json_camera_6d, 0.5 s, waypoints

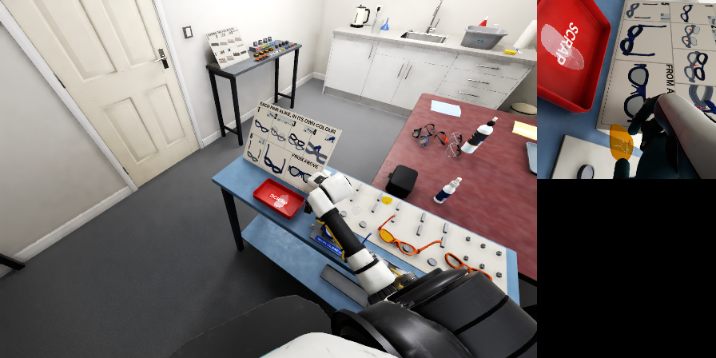R 206 53 817, 38 42 83, -53 -63 56, 19, tips 17 23 106, 17 70 108, 6 45 65, -10 42 57, -22 41 52. Base. Head -23 47. Camera 714, 0 -68 -73
{"arm": {"position": [0.206, 0.053, 0.817], "rotation": [-0.759, 0.650, 0.017, -0.531, -0.634, 0.562], "gripper": 0.019, "thumb": [0.017, 0.023, 0.106], "index": [0.017, 0.070, 0.108], "middle": [0.006, 0.045, 0.065], "ring": [-0.010, 0.042, 0.057], "little": [-0.022, 0.041, 0.052]}, "base": [0.000, 0.000, 0.000], "head": [-0.400, 0.822]}

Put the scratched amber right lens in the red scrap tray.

{"arm": {"position": [0.062, 0.029, 0.844], "rotation": [-0.374, 0.897, -0.237, -0.915, -0.315, 0.253], "gripper": 0.003, "thumb": [0.016, 0.025, 0.105], "index": [0.018, 0.065, 0.106], "middle": [0.006, 0.045, 0.065], "ring": [-0.010, 0.043, 0.057], "little": [-0.021, 0.041, 0.052]}, "base": [0.000, 0.000, 0.000], "head": [-0.400, 0.822]}
